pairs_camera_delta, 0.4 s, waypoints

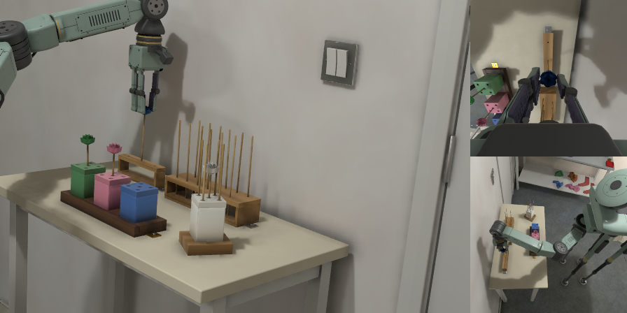R -225 -130 1836, -8 97 23, 71 -11 69, 31. Base. Camera 520, 8 -97 -23

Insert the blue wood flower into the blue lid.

position x=+9 y=-23 z=-55 rotation rx=+0.1 ry=-0.1 rz=+0.1 grip=-4 | base forward=+0 left=+0 turn_left=+0.0
